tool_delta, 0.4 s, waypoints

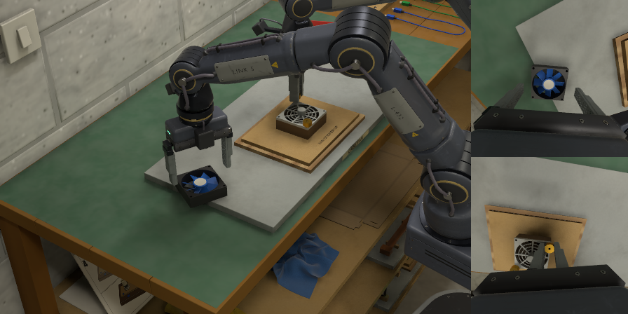R 100 899 1456, 0 100 0, 38 0 93, 18. L -104 912 1207, 0 100 0, 90 0 44, 104. Base. Camera 986, -2 59 81, 100 4 0

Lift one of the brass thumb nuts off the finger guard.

R500501489500500519482 L500500500 B500500500
